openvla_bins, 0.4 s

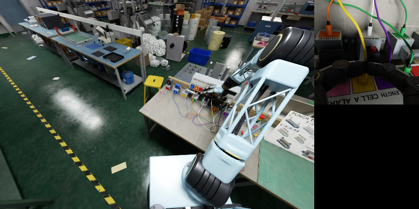R 533 -72 1006, -9 40 91, -83 -54 15, 0, tips 0 -15 159, 30 105 171, 0 8 160, -30 105 171. Base. Camera 901, 0 -65 -76

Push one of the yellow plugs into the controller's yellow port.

125 132 125 128 128 128 40 128 114 131 128 143 117 128 148 132 128 143 117 128 128 128
